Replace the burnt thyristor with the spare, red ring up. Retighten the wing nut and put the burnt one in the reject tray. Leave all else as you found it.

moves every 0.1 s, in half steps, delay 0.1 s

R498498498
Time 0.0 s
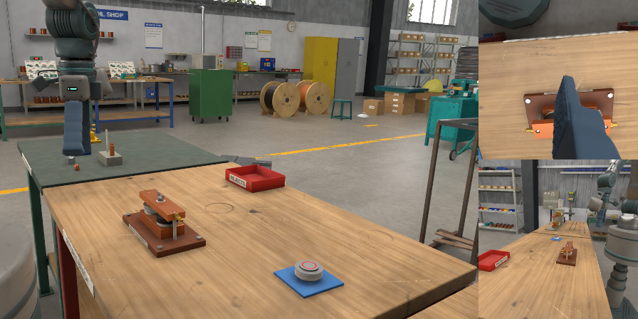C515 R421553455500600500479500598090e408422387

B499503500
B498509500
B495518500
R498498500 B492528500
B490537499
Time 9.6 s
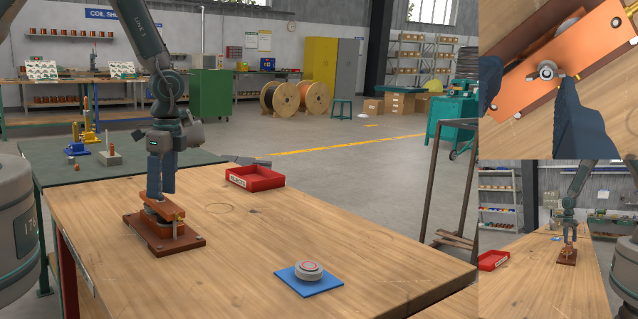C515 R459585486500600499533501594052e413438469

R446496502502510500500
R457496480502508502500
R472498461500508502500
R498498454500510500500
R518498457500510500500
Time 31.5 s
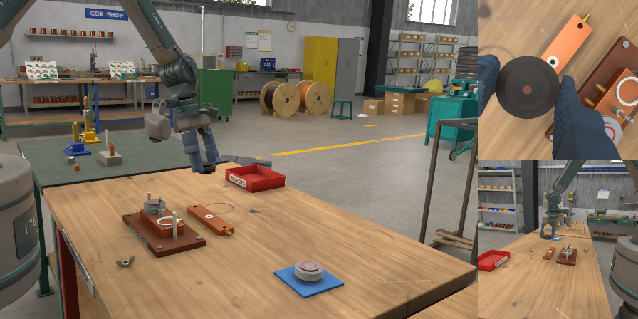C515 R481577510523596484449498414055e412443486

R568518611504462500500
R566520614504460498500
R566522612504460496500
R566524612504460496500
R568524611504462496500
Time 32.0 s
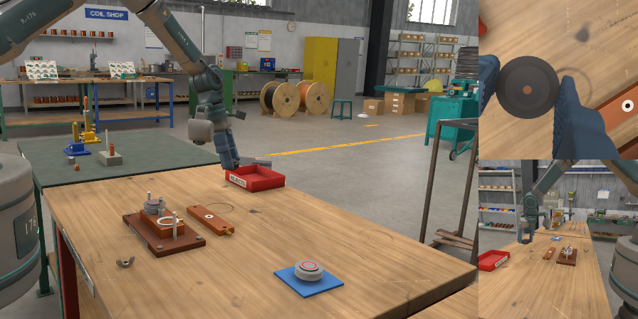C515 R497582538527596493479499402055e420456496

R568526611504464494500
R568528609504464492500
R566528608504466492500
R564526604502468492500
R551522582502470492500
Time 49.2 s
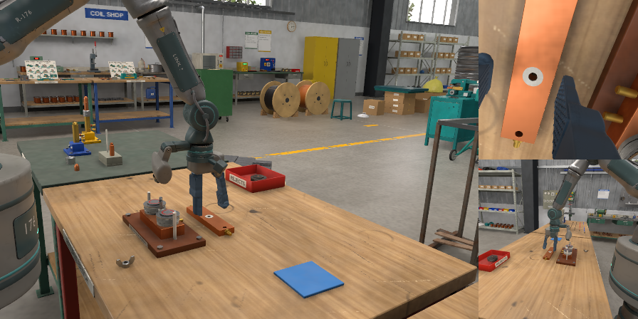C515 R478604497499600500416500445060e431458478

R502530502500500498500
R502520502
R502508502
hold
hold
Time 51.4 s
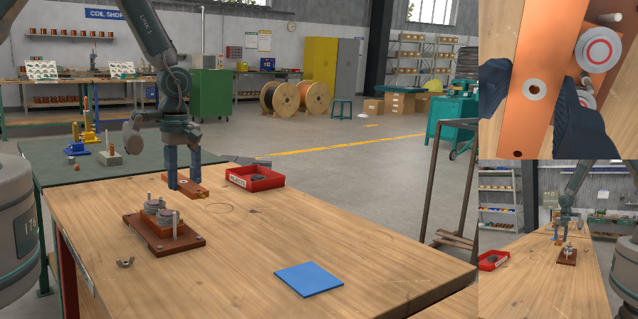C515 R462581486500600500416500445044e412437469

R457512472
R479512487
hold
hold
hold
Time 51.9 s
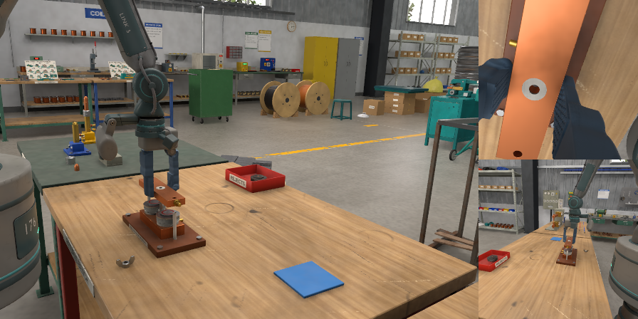C515 R452584479499600499416499445044e409435466

R500496500502498498500
R500502500
R500508498
R498508498
R498508500
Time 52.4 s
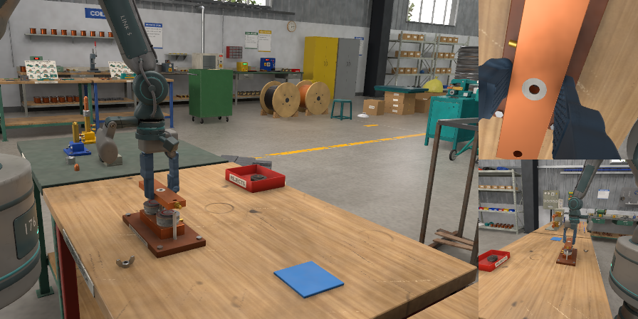C515 R452586479499600500417499445044e411436466

R498512500
R500510500
R498508498
R498508498
R498508498
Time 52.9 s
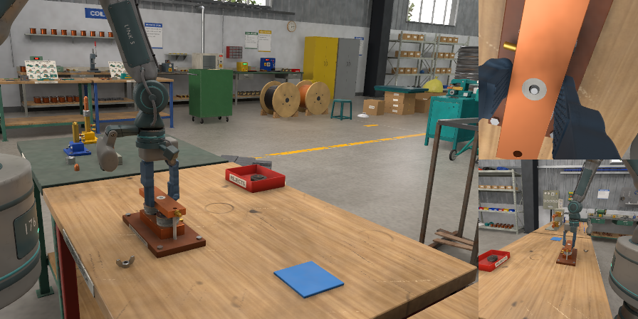C515 R452591479500600500417499445044e415439467

R500502500
hold
hold
R498502498500500500513
R498500498
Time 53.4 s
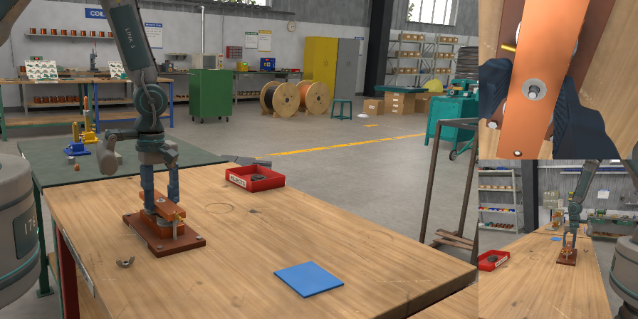C515 R452592479500600500417500445044e416440468

hold
R498498500
hold
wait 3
R496494498
R494488496
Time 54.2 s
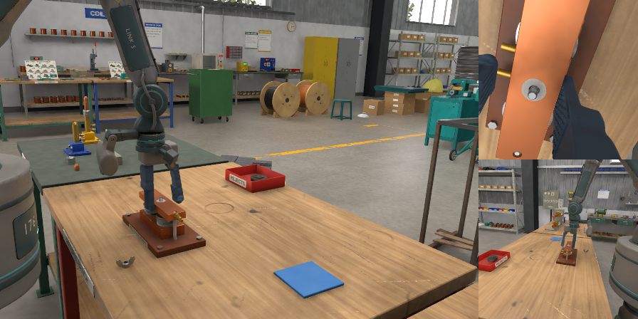C515 R452592479500600500417500445057e416440468

R494478496
R496466494500500498495
R491460474
R484458449500500500500
R477468415
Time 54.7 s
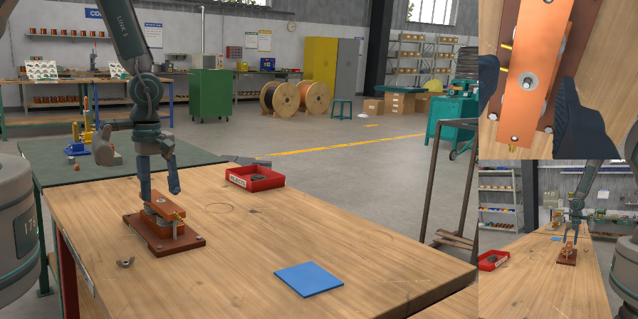C515 R450585476501600500417500445052e411435465

R472482389
R469502377
R469522379
R472550393
R475572411
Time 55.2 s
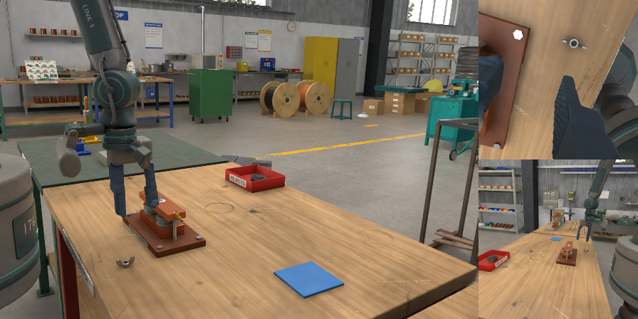C515 R442587444501600501417501445052e410433445

R484574445
R491560476
R496534494498500500500
hold
hold
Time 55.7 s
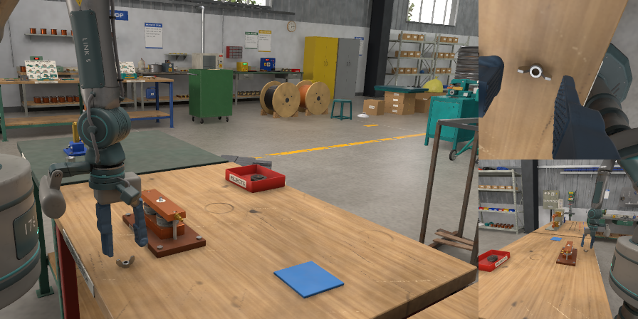C515 R440600436500600500417500445052e421442439

hold
R502512502
R504526504
R504536506
R502536504
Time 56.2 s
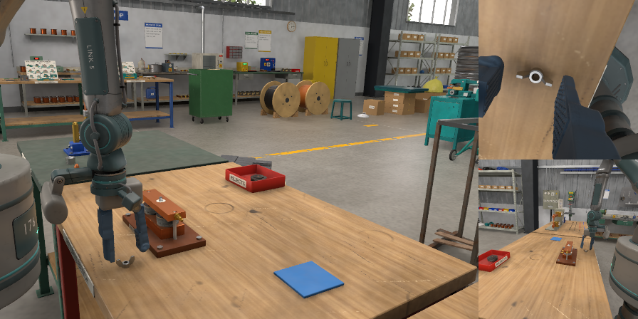C515 R441604436500600500417500445052e424445438

R502524504
R504508504
hold
R498498502
hold
R498498502500500500470
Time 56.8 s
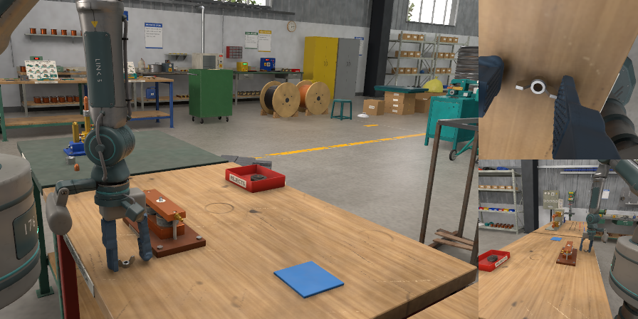C515 R442609437500600500417500445052e429450438

hold
hold
hold
R498498500
hold
hold
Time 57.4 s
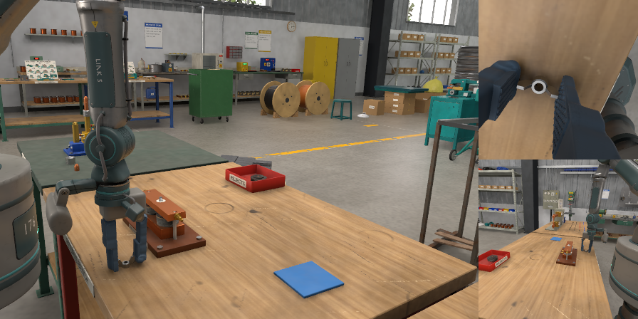C515 R442609437500600500417500445037e429450438

hold
R498488500
R498476502
R498460506
R501448516
R507434536
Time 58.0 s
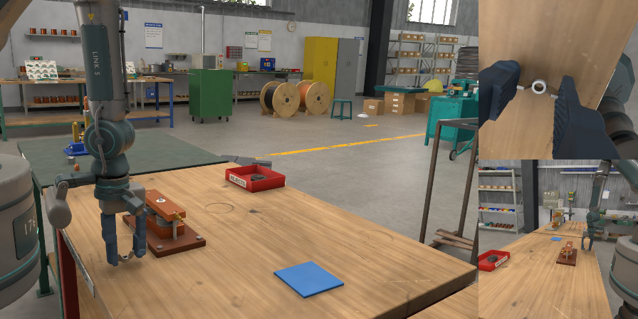C515 R442603438500600500417500445037e423443440

R512424558
R515424577
R519432589
R522444597
R524454601
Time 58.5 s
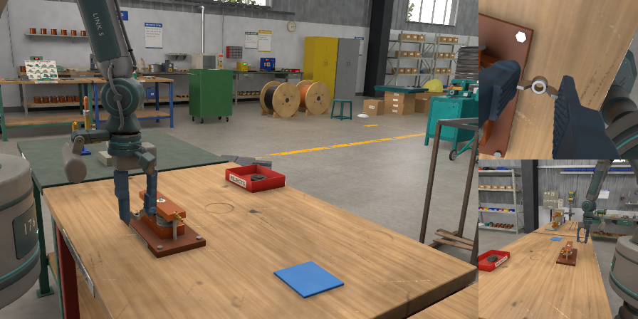C515 R447585456500600499417500445037e408432455

R522472601
R522490597
R515512571
R508526540
R503522514
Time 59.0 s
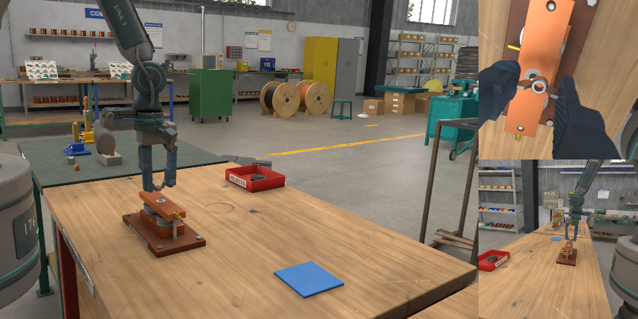C515 R452582479500600499417499445037e409434466

hold
hold
hold
R500502500
R500508500
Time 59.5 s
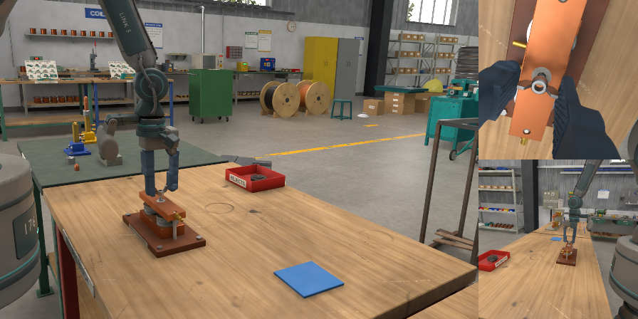C515 R452584480500600500417500445037e410435466

R500510498
R498510498
R498508498
R498506500500504498500
R496502504500528498500
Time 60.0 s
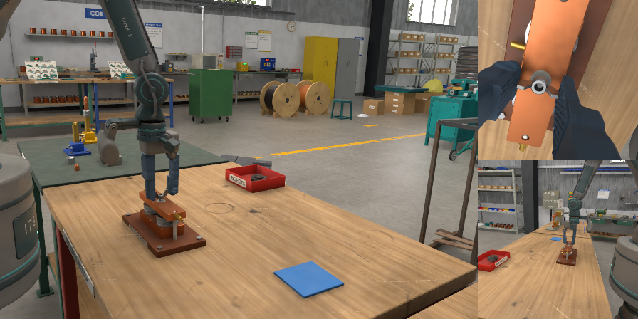C515 R452586480500600500417500445037e412436466

R494502508500558500500
R494502512500588500500
R497502516500608500500
R501502518500616500500
R505502518502618498500
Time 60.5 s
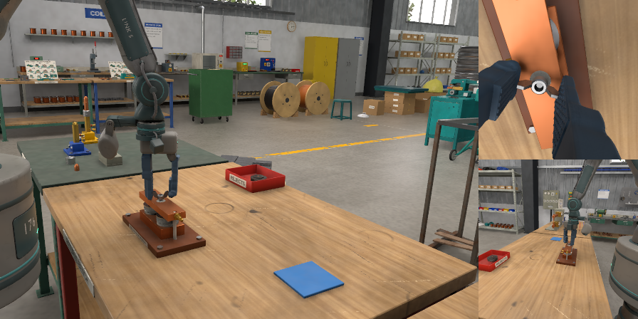C515 R451586482500600499400500502037e411437468

R509502516502620498500
R513502514502620498500
R516502511502618496500
R516502507500612496500
R514498503500590496500
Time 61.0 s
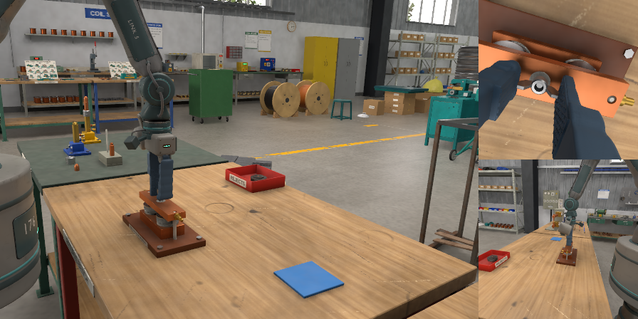C515 R454586487499600500465500594037e413438471

R510494500500560498500
R506494500500530498500
hold
R502494498500502498500
hold
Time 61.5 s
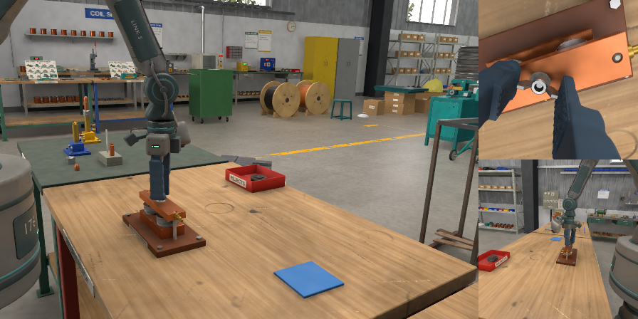C515 R456586487500600500502500600037e413438470

R498498498500500500500
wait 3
R498498498500500500515
hold
hold
R498498498
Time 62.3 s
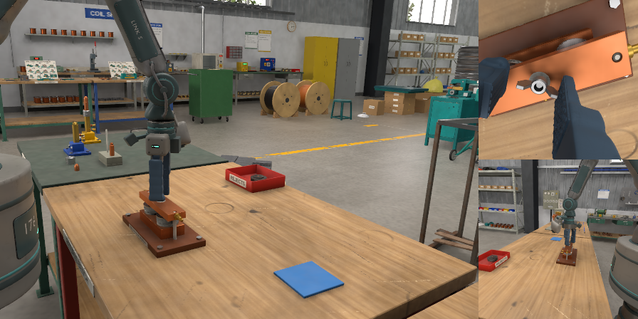C515 R456586487500600500502500600053e413438470

hold
R508494502
R522488505498500498500
R534486495
R535490481500500500500
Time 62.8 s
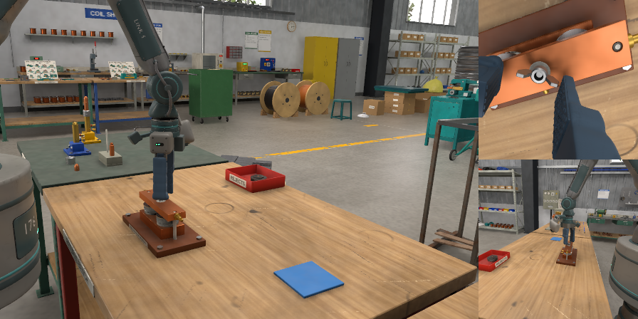C515 R459585488500600499502501600052e413438471

R527494463
R512496451
R492496452
R474496461500496498500
R457498478
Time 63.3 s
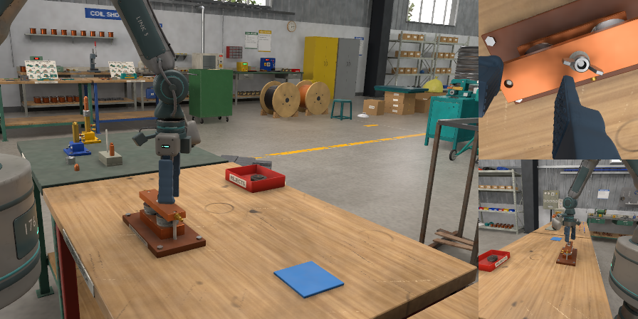C515 R462584477500600500501500600052e414438464

R450498492500496500500
R446498502
R446498508500496500500
R457498522498494500500
R477498539
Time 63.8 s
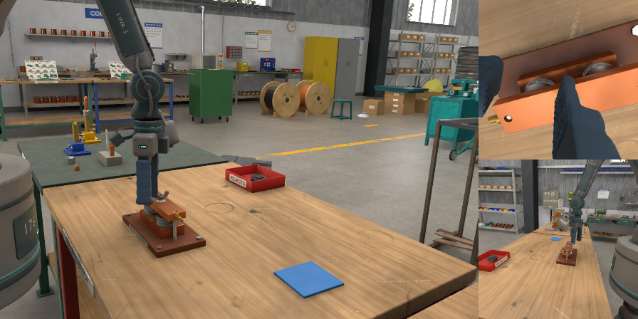C515 R450584477501600500498500600052e410435464

R502500544500496502500
R522500539502496502500
R537498525502496500500
R547498512500496500500
R552498502500496500500
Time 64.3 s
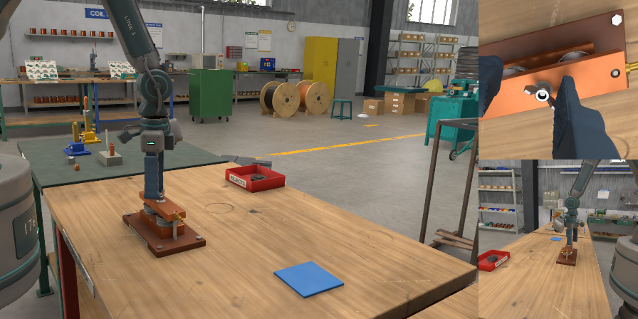C515 R454584486500600499495500600052e410436469

R552498494502496500500
R537498477502496498500
R523496461500496498500
R500496456500496498500
R480498459500496500500
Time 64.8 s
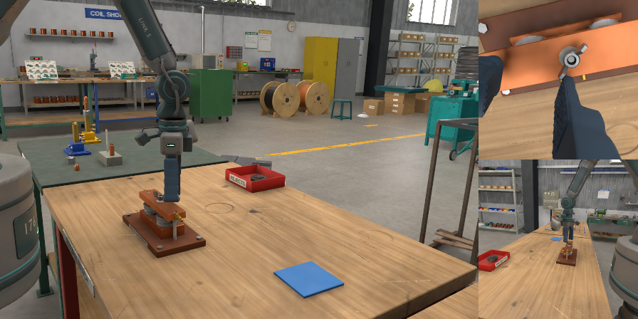C515 R464585481500600500491500600052e415439467

R461498469500496500500
R449498484498496500500
R444498494498496500500
R444498500500496500500
R455498516500494500500
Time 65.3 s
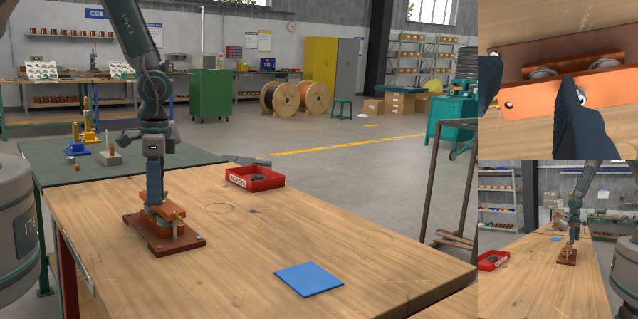C515 R454585476500600500487500599052e411436464

R473498537
R496500544500496502500
R518500541500496502500
R535498531500496500500
R547498518500496500500
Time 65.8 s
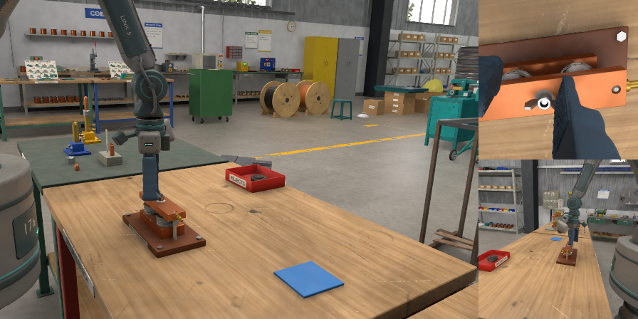C515 R452585485500600499483501599052e410435469

R552498508502496500500
R552498500502496498500
R539498482500496498500
R525496463500496500500
R504496456502496500500
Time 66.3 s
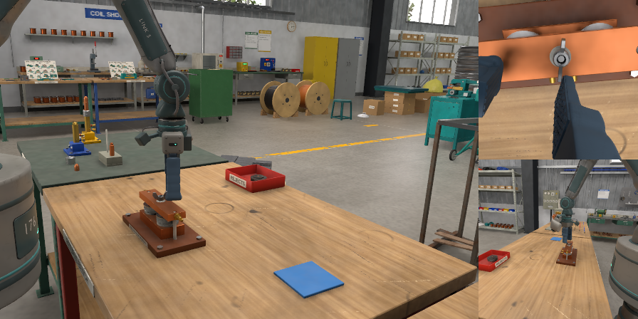C515 R464585483499600500479500598052e416439468

R484496457500496498500
R465498465500496498500
R451498478500496500500
R445498488498496500500
R446498494498496500500
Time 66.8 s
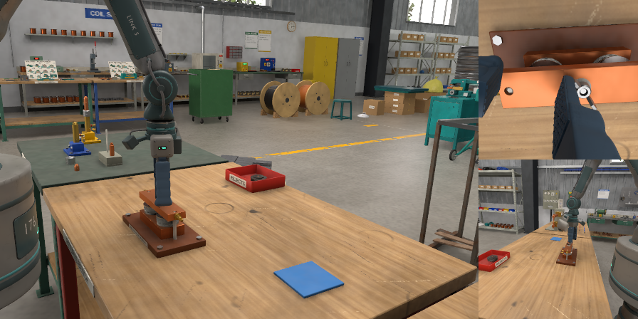C515 R457585476500600500476500597052e413437464

R452500512500496500500
R469498533500494500500
R492498542
R512498544500496502500
R529498535
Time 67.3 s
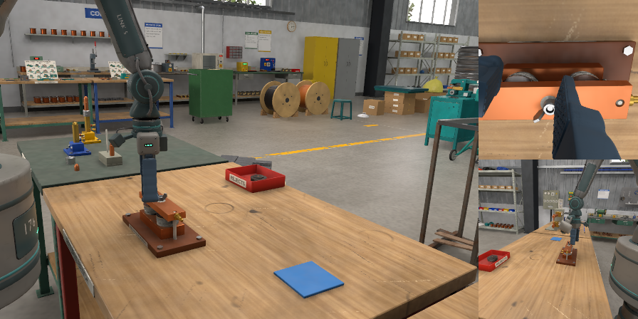C515 R450585482500600499472501596052e409435467

R543498524502496500500
R551498514
R552498506500496498500
R542498488500494498500
R529498469
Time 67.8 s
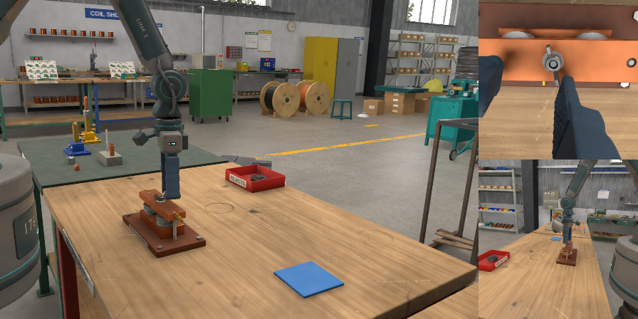C515 R462585487500600499469501595052e414439470

R510498456502496500500
R490498454500496500500
R470498461500496498500
R455496472500496498500
R447498482500496500500
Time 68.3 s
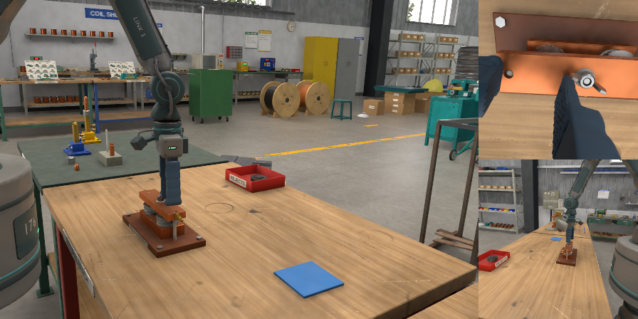C515 R461585477500600500465500594052e415438465

R446498490498496500500
R452500508498496502500
R463498527500496500500
R486498541500496500500
R502498544500496502500
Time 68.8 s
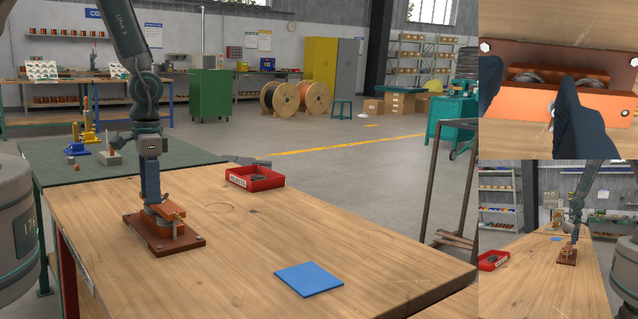C515 R450585479501600500462500592052e410435465

R505498538500496502500
R499498528
R505502518
R521508513
R522508507
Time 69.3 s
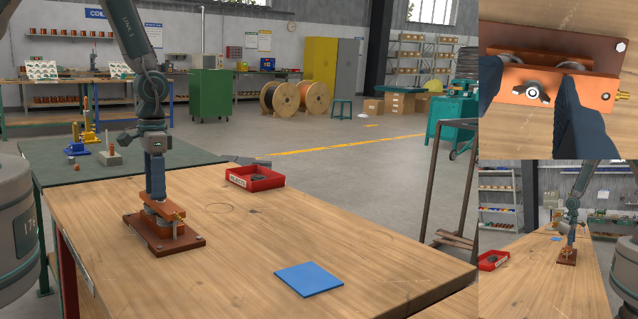C515 R451586487500600499460501592052e410436470

hold
hold
hold
hold
hold
R502500498500508498500
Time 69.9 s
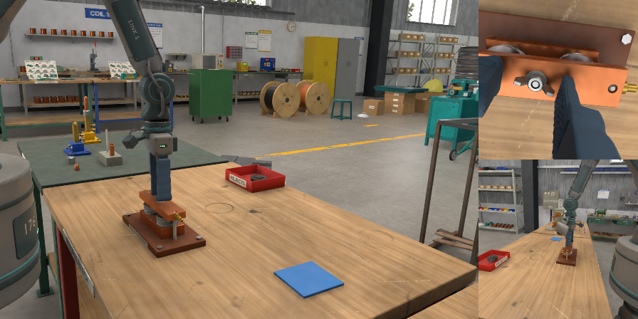C515 R454587488500600500460500592052e412438471

R506504496500514498470
R504504496500512500500
hold
hold
hold
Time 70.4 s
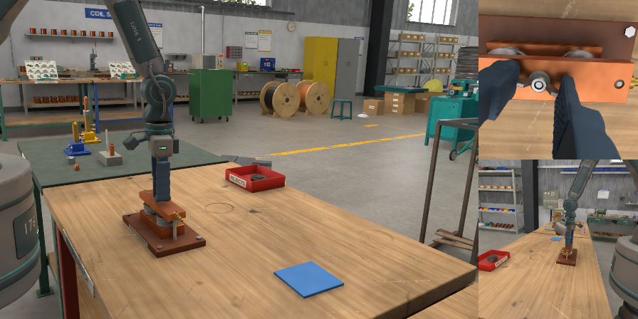C515 R455588487500600500467500594037e413439471

hold
R498498500500506500500
R506496500500544498500
R512496502500586498500
R516496497500608498500
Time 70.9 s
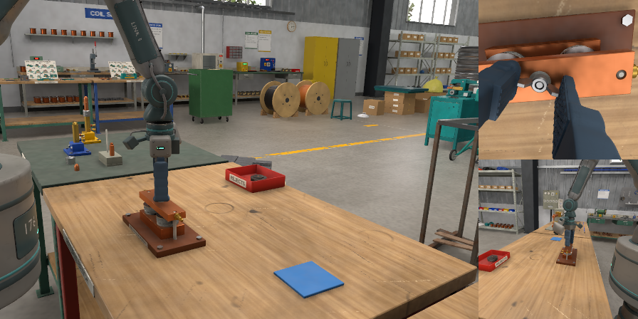C515 R456588487500600500488500599037e414439471

R516496495500610498500
R514496491500610498500
R514496489500610498500
R512496488500612498500
R507496486498606498500
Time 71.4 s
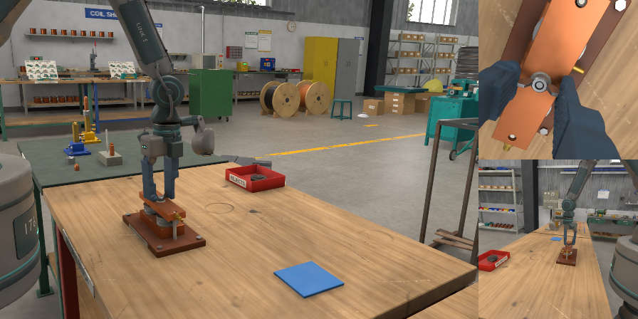C515 R460588485500600501585500553037e416440469

R506496490498580498500
R504496494498552498500
R502496498500526498500
hold
hold
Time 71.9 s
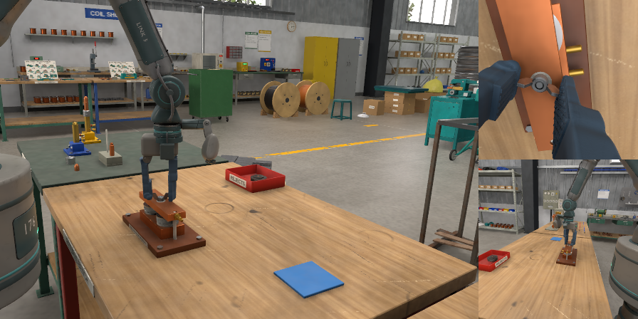C515 R461588483500600500599500514037e416440468

R498498500500500500500
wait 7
R498498500500500500523
hold
hold
hold
hold
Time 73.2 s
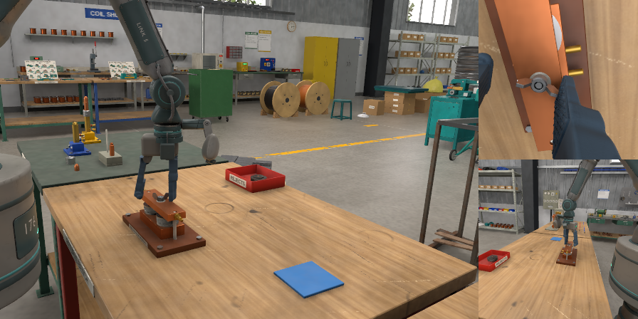C515 R461588483500600500599500514060e416440468

R500494500
R506488502
R508474502
R504456500500502498530
R496438498
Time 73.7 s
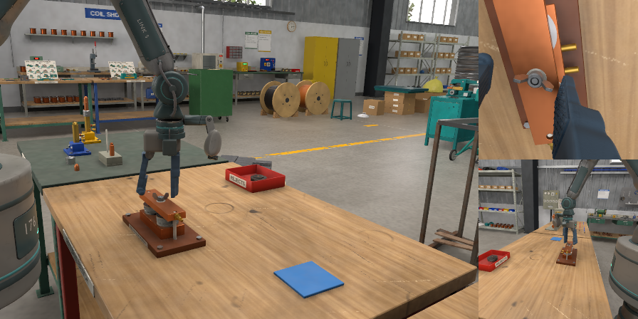C515 R462583483500600500599500513060e413437467

R488428496500500500500
R486420495
R486412495
R486420495
R488440496
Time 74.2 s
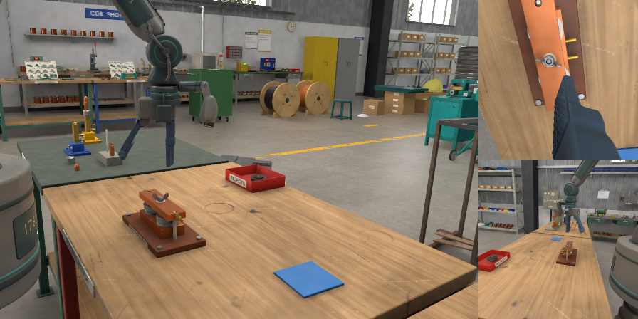C515 R459562482501600500599499513090e397427462

R492466496
R498486498
hold
R498498500
hold
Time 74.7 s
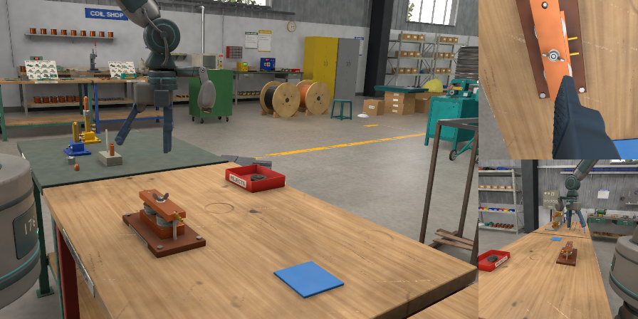C515 R459558482500600500599500513090e394426461

hold
hold
R496498498
hold
hold
hold
